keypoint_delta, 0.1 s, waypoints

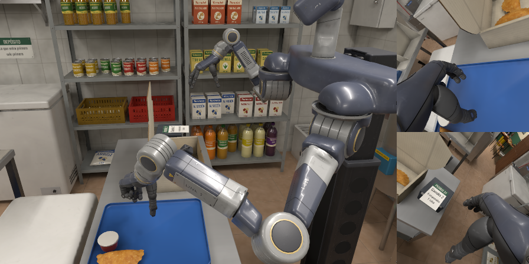R 29 348 1294, 0 100 0, -99 0 -11, 96, tips 15 -12 123, 21 106 124, 4 106 125, -13 107 122, -28 104 102. L -148 510 662, 1 100 0, 64 -1 -77, 67, tips 15 -6 124, 24 -87 125, 7 -87 125, -10 -40 66, -21 -39 59. Base. Camera 1496, 0 41 91, 100 0 0

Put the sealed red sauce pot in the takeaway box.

R500500500500501501500500501t500500500 L425514440513500508485499493t500501500i500499500m500499500l500500500 B500500500
